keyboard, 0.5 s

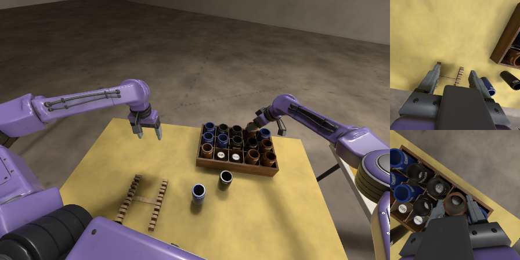R 293 551 510, -24 91 32, 80 0 60, 53. L -187 479 392, 0 100 -1, 99 0 -10, 72. Base. Head 18 49. Camera 701, 0 75 66, 100 0 0

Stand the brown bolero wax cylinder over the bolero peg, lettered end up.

R> f22 x6
